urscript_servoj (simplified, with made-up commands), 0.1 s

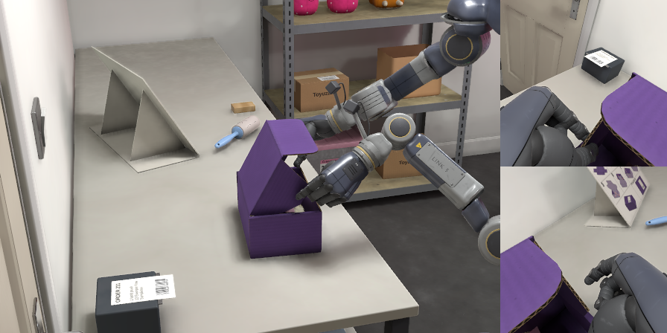R joints 39 50 -87 111 -4 -88 134, 555 -110 135, 65 41 -64, 53 -85 0, 55, tips 15 -1 125, 15 94 125, 6 43 74, -10 40 66, -22 39 60. L joints 19 24 -52 110 -26 -83 108, 554 106 140, 68 -38 -63, -50 -87 -1, 0, tips 17 -38 124, 16 -53 126, 6 -45 62, -10 -43 56, -22 -42 51. Torso joints 558. Base. Camera 818 1370 792, -11 -90 -41, -99 13 -3
right: servoj([0.6804, 0.8797, -1.5127, 1.9354, -0.0706, -1.5336, 2.3334])
right: rq_move(109)
right: set_thumb([0.015, -0.001, 0.125])
right: set_index([0.015, 0.094, 0.125])
right: set_middle([0.006, 0.043, 0.074])
right: set_ring([-0.010, 0.040, 0.066])
right: set_little([-0.022, 0.039, 0.060])
left: servoj([0.3284, 0.4111, -0.9029, 1.9264, -0.4463, -1.4560, 1.8927])
left: rq_move(255)
left: set_thumb([0.017, -0.038, 0.124])
left: set_index([0.016, -0.053, 0.126])
left: set_middle([0.006, -0.045, 0.062])
left: set_ring([-0.010, -0.043, 0.056])
left: set_little([-0.022, -0.042, 0.051])
set_torso([0.558])
set_base([0.000, 0.000, 0.0000])

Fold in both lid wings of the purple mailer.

right: servoj([0.6988, 0.8814, -1.5095, 1.9698, -0.0621, -1.5529, 2.3195])
right: set_index([0.015, 0.095, 0.125])
right: set_middle([0.006, 0.044, 0.073])
right: set_little([-0.021, 0.039, 0.060])
left: servoj([0.3278, 0.4131, -0.9011, 1.9225, -0.4257, -1.4602, 1.8836])
left: set_thumb([0.016, -0.056, 0.117])
left: set_index([0.020, -0.033, 0.118])
set_base([0.000, 0.000, 0.0001])
